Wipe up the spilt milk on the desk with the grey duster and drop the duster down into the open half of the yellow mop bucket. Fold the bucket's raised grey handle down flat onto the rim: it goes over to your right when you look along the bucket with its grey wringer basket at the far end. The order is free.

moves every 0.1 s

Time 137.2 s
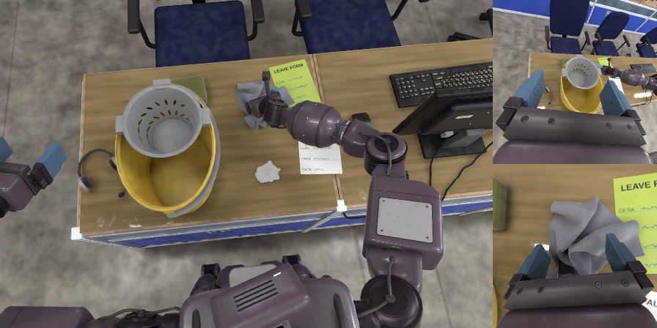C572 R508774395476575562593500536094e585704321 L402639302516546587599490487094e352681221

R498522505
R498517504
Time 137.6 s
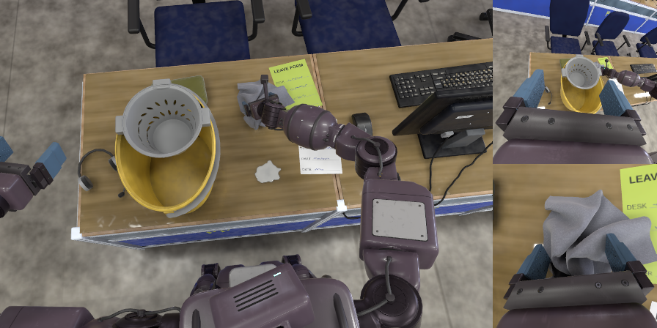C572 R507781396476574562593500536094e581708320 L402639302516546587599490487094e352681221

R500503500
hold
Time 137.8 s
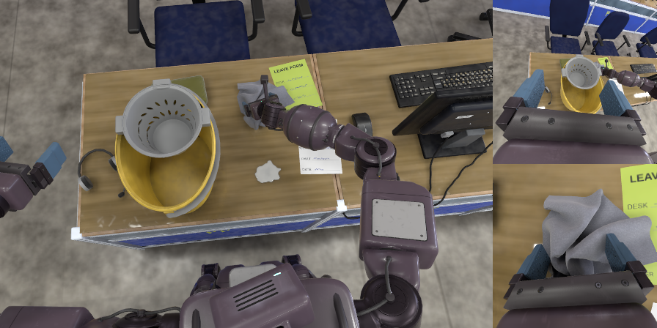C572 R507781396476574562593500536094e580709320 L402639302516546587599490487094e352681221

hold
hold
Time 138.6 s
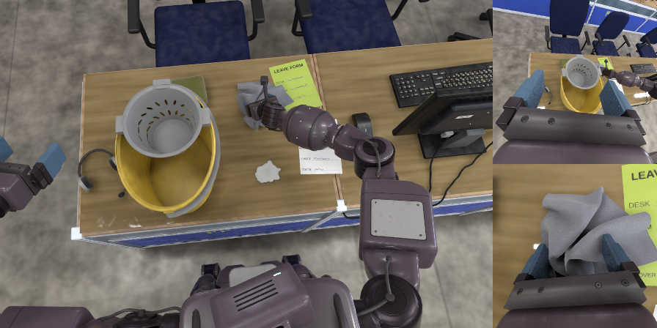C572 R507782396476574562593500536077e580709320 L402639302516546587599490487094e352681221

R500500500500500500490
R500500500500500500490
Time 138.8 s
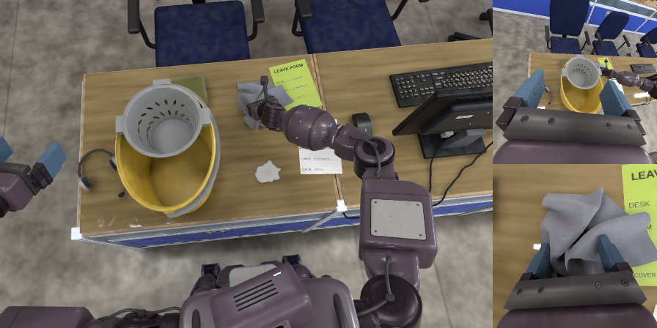C572 R507782396476574562593500536074e580709320 L402639302516546587599490487094e352681221

R500500500500500500490
R500500500500500500490
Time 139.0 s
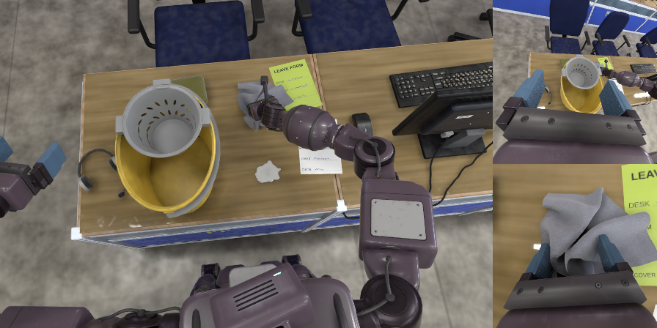C572 R507782396476574562593500536073e580709320 L402639302516546587599490487094e352681221

hold
R500500500500500500490
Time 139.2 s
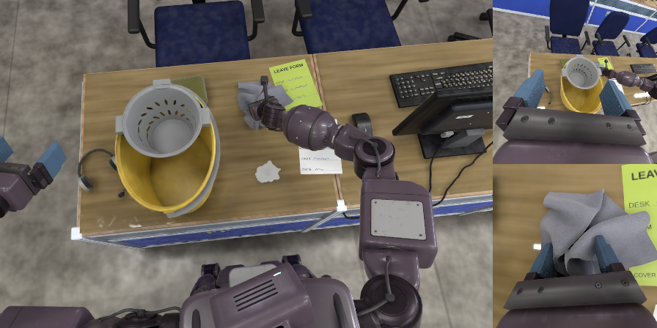C572 R507782396476574562593500536064e580709320 L402639302516546587599490487094e352681221

R500500500500500500490
R500500500500500500490
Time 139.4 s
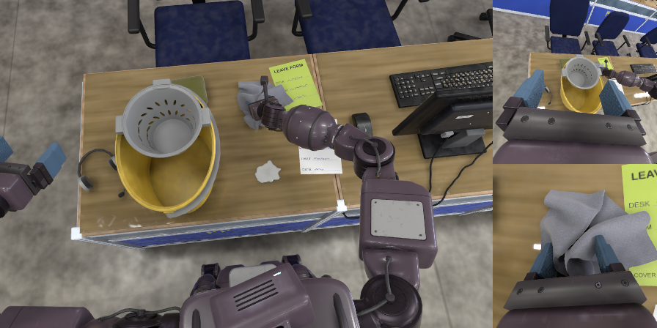C572 R507782396476574562593500536063e580709320 L402639302516546587599490487094e352681221

R500500500500500500490
R500500500500500500490
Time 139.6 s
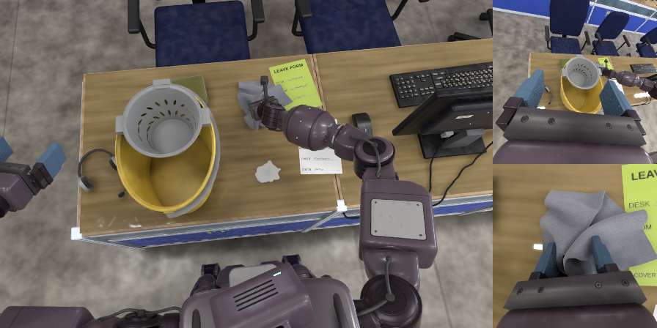C572 R507782396476574562593500536047e580709320 L402639302516546587599490487094e352681221

R500500500500500500490
R500500500500500500490
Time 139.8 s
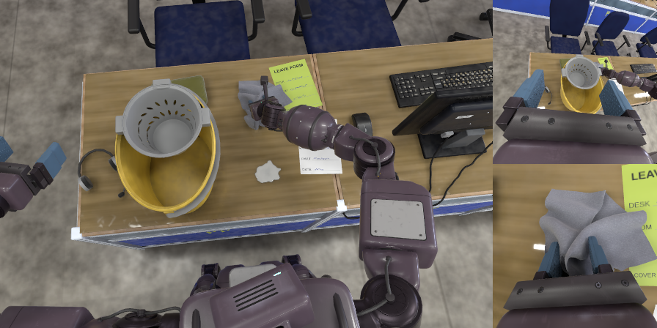C572 R507782396476574562593500536037e580709320 L402639302516546587599490487094e352681221

R500500500500500500490
R500500500500500500490
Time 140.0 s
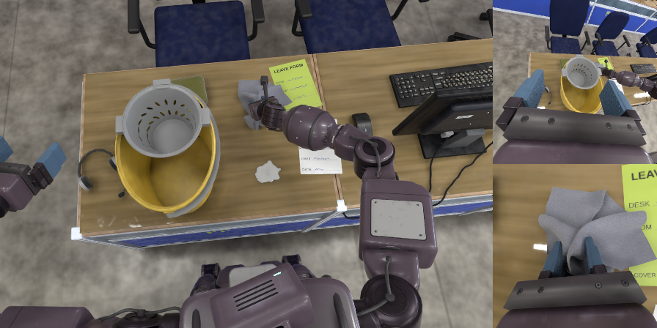C572 R507782396476574562593500536027e580709320 L402639302516546587599490487094e352681221

R500500500500500500490
R500500500500500500490
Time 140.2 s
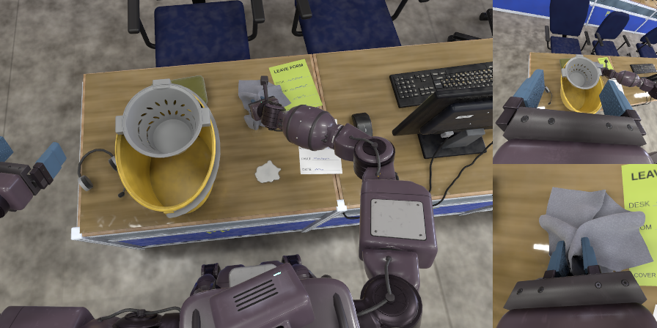C572 R507782396476574562593500536018e580709320 L402639302516546587599490487094e352681221

R500500500500500500490
R500500500500500500492
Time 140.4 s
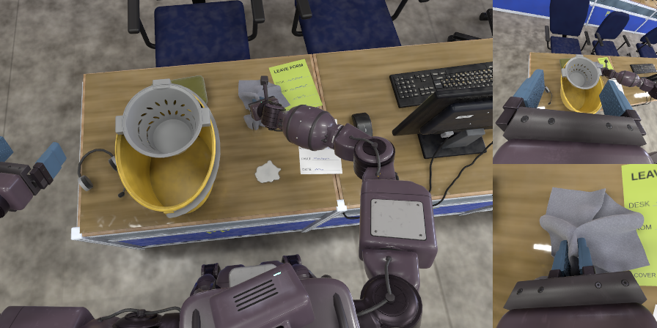C572 R507782396476574562593500536009e580709320 L402639302516546587599490487094e352681221

R500500500500500500493
hold
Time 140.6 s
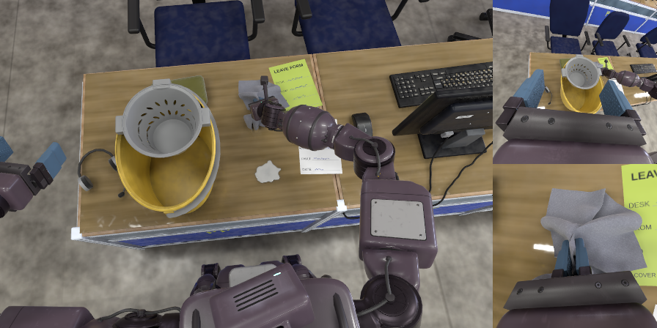C572 R507782396476574562593500536008e580709320 L402639302516546587599490487094e352681221

hold
hold
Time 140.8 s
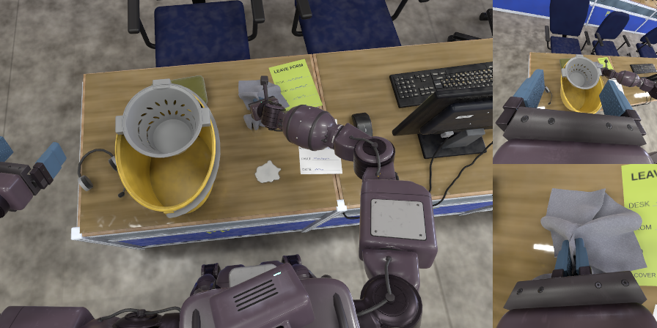C572 R507782396476574562593500536008e580709320 L402639302516546587599490487094e352681221

R500494499
R500486497
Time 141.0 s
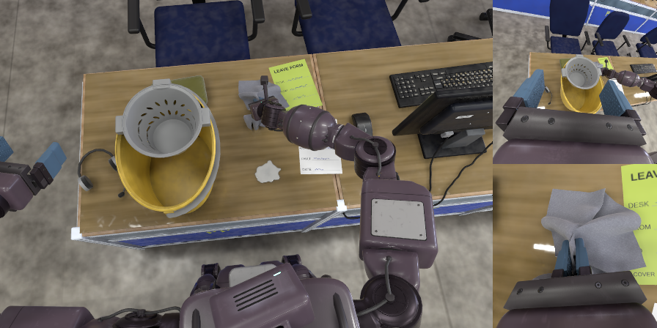C572 R507781396476574562593500536008e580709320 L402639302516546587599490487094e352681221

R501472494
R502462490
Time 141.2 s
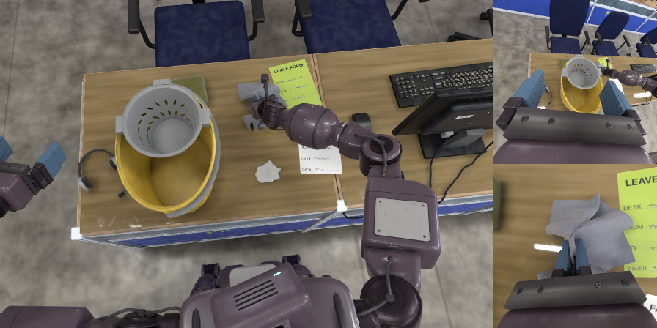C572 R507775395476574562593500536008e583706320 L402639302516546587599490487094e352681221

R502453484500499500500e524470504
R502452477499497499500
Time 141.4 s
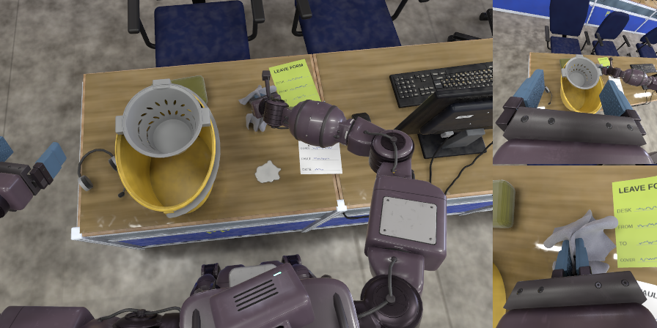C572 R508765391475574562593500537008e588701321 L402639302516546587599490487094e352681221

R503458466497494498500
R505468456495491497500
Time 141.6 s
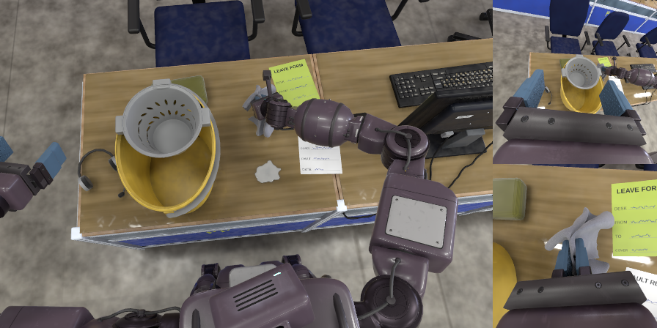C572 R508757384474576559591499541008e593694321 L402639302516546587599490487094e352681221

R506482448494488497500e528477494
R506494444493486496500e525481493
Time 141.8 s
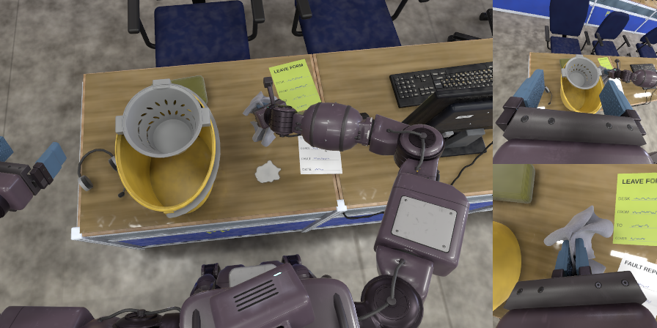C572 R510753373470579554587499549008e599690320 L402639302516546587599490487094e352681221

R506504441492485495500e521488493
R506510443492485495500e518494493
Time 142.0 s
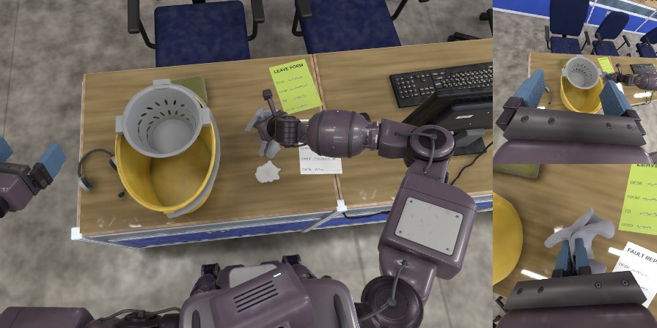C572 R511754361468583547581499558007e604687318 L402639302516546587599490487094e352681221

R506520449493487496500e513502494
R504529458495490497500e508511495
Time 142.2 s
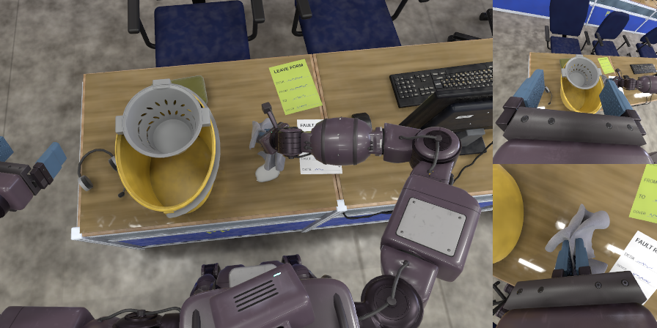C572 R512758351466585540576500565007e607687317 L402639302516546587599490487094e352681221

R503539469497494498500e503521495
R502543481e499527495
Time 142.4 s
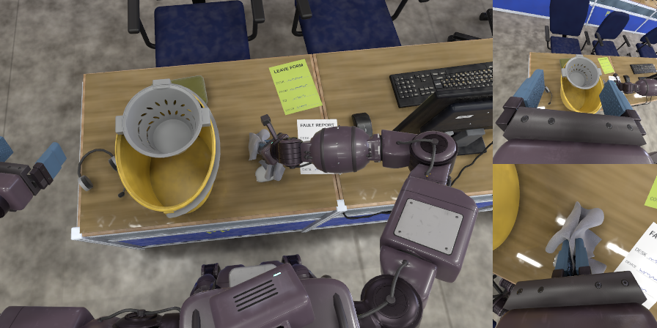C572 R512766346466586538574500567007e607691316 L402639302516546587599490487094e352681221

R502541488499499500500
R501536492
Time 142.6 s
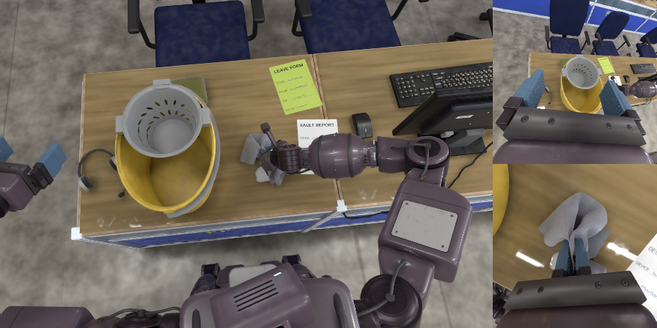C572 R513774344466586537574500568007e607697315 L402639302516546587599490487094e352681221

R500527496
R500521498
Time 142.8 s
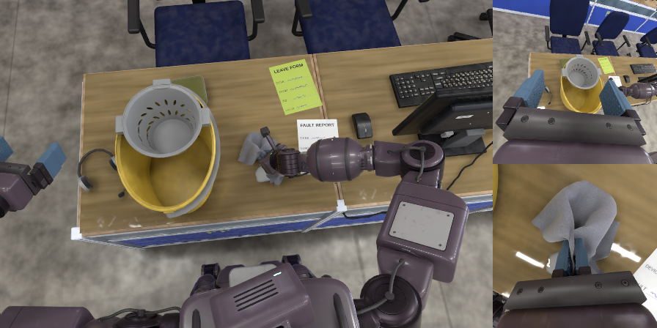C572 R513780343465586537574500568007e606701314 L402639302516546587599490487094e352681221

R500515500
R501513500
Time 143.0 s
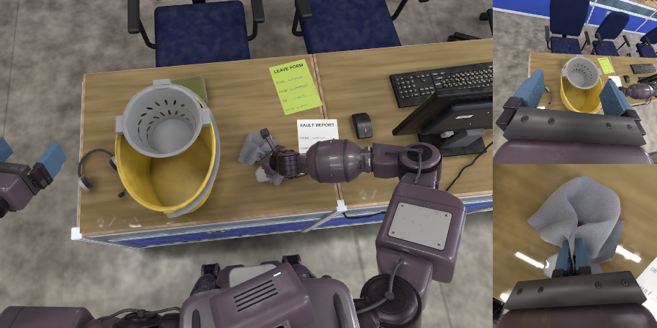C572 R513782343465586537574500568007e606703313 L402639302516546587599490487094e352681221

R500508500
R500504500
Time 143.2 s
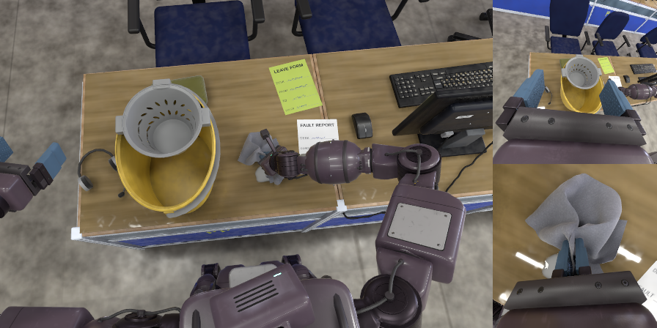C572 R513783343465586537574500568008e606704313 L402639302516546587599490487094e352681221

Re498499502
hold
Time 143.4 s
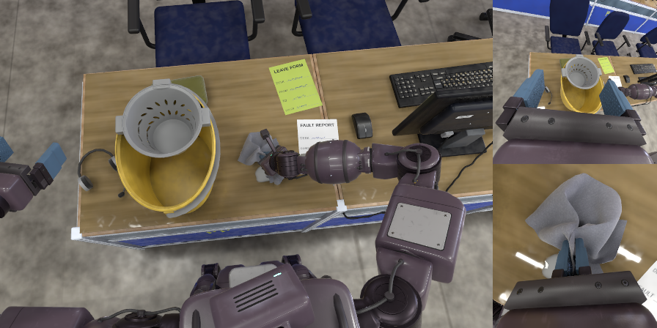C572 R513783343465586537574500568008e606704313 L402639302516546587599490487094e352681221

hold
hold
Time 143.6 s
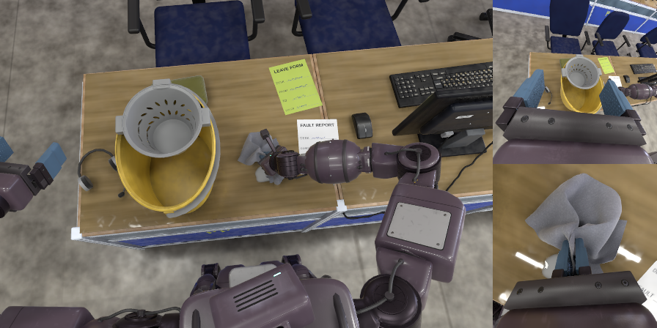C572 R513783343465586537574500568008e605703314 L402639302516546587599490487094e352681221

hold
hold
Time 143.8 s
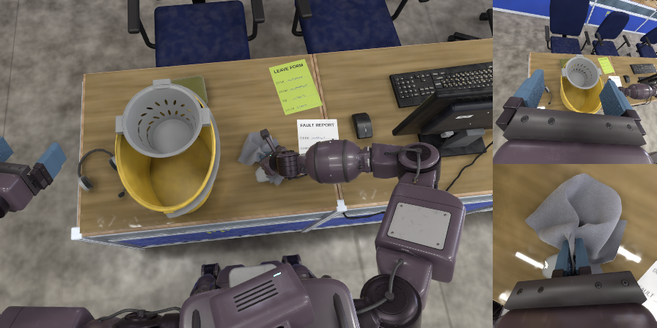C572 R513783343465586537574500568008e605704314 L402639302516546587599490487094e352681221

R496502495
R491501488
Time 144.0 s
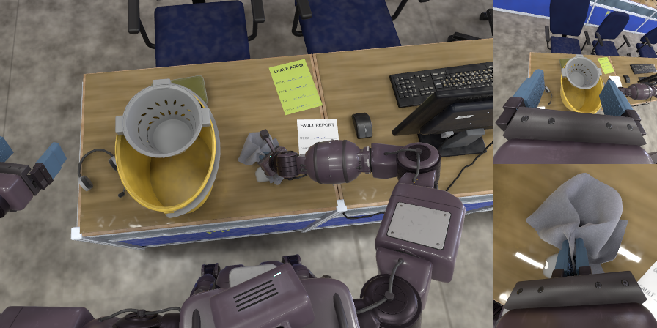C572 R512783342466586537574500568008e605704314 L402639302516546587599490487094e352681221

R489501476
R493501466
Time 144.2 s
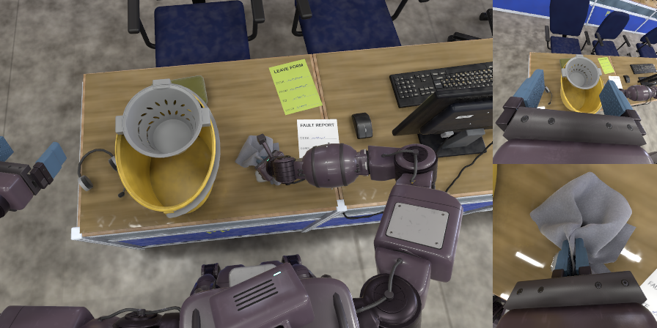C572 R510783337466586537574500568007e605706313 L402639302516546587599490487094e352681221

R503501463e508509491
R513502467e515505490
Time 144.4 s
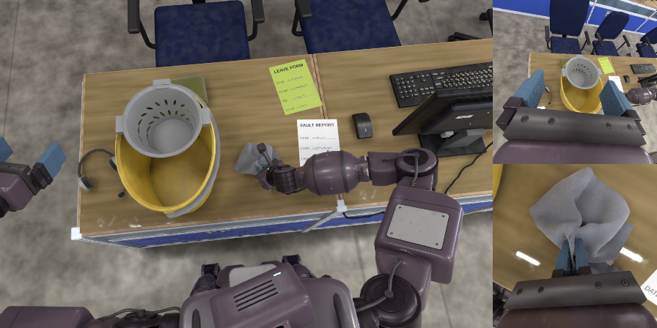C572 R511783330465586537573500568007e606708312 L402639302516546587599490487094e352681221

R521501483e519498490
R523502499e519494492
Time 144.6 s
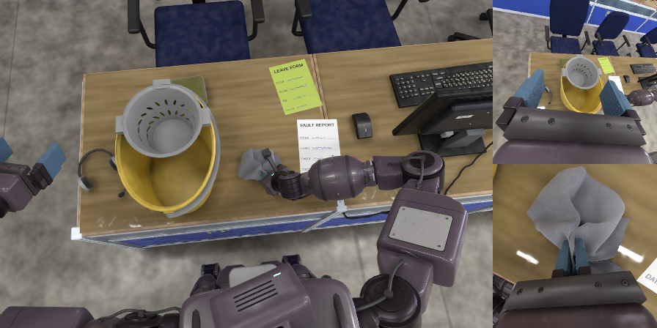C572 R515783327465586537574500568007e610708310 L402639302516546587599490487094e352681221

R518501520e510488498
R508501532e499488505
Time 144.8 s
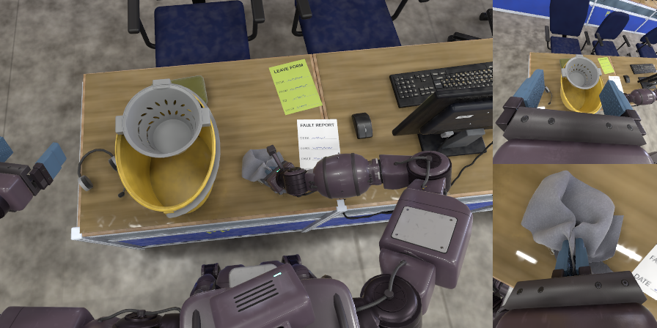C572 R518783331465586537574500568007e612706309 L402639302516545588599490487094e352681221

R492500535e486492511
R479501526e477499513
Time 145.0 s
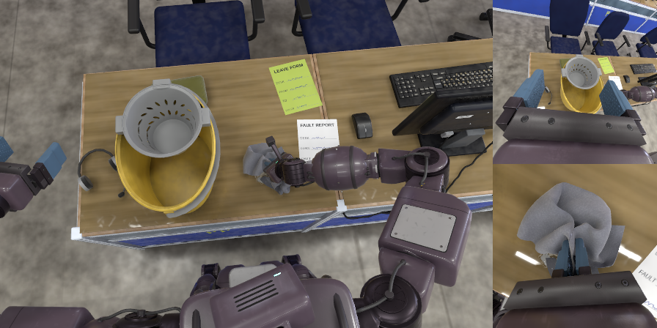C572 R516783338465586537574501568007e610704311 L402639302516546587599490487094e352681221

R472500509e475505511
R472500491e479510507
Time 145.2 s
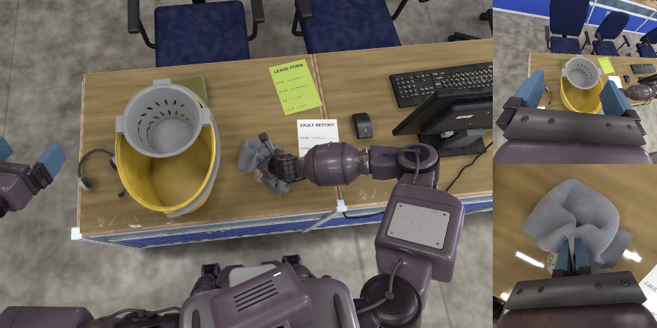C572 R510783339465586537574500568007e605704313 L402639302516546587599490487094e352681221

R480500474e488513500
R492501464e499514495
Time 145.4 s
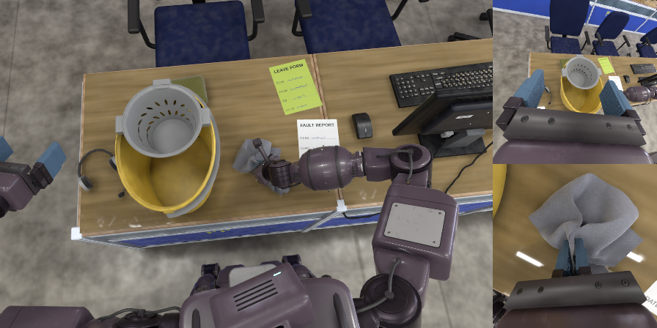C572 R507783333466586537574500568007e602707314 L402639302516546587599490487094e352681221

R508501461e512511490
R520502465e521507487
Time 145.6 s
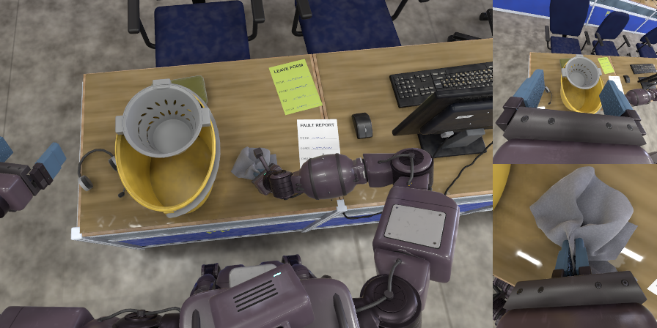C572 R509783325465586537574500568007e604709312 L402639302516546587599490487094e352681221

R529501480e527498486
R533501495e529491487
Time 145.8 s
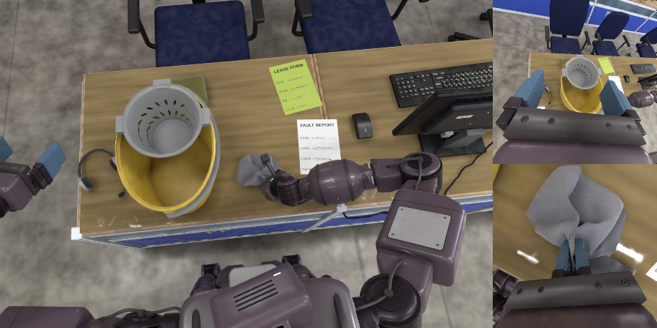C572 R514783322465586537574500568007e609709309 L402639302516546588599490487094e352681221

R530501516e523484493
R522501530e513482499
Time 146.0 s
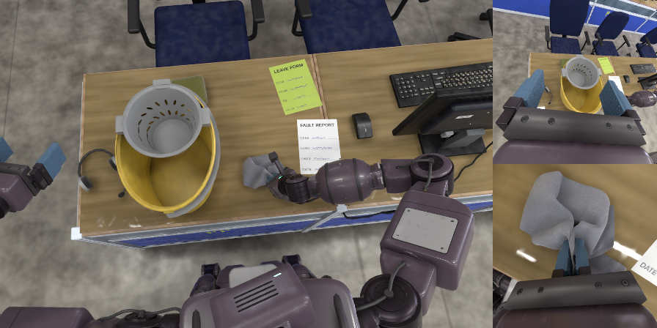C572 R520783326465586537574500568007e614706307 L402639302516546588599490487094e352681221

R508500540e499484507
R495500541e487489512
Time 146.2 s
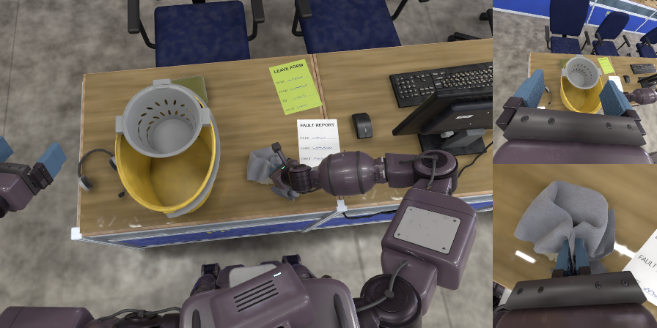C572 R521783334465586537574500568007e615703308 L402639302516546587599490487094e352681221

R481500534e477496515
R472500523e472502515
